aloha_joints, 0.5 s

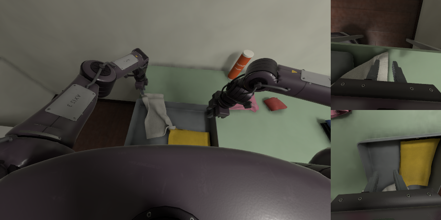R joints 99 70 -109 130 -70 -6 64, 377 -229 182, 10 13 -99, -99 12 -9, 36. L joints 79 1 -126 26 -64 27 27, 622 162 41, -5 1 -100, 99 -12 -5, 32. Torso joints 781. Base. Head 0 62. Camera 121 -2 693, 47 0 -89, 0 -100 0
[1.376, 0.014, -2.203, 0.446, -1.125, 0.478, 0.471, 0.29, 1.733, 1.220, -1.907, 2.264, -1.226, -0.098, 1.125, 0.33, 0.781, 0.000, 0.000, 0.000, 0.001, 1.082]

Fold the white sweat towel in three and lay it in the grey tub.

[1.325, -0.033, -2.273, 0.354, -1.095, 0.547, 0.470, 0.29, 1.733, 1.219, -1.907, 2.263, -1.226, -0.098, 1.125, 0.33, 0.781, 0.000, 0.000, 0.000, 0.000, 1.082]
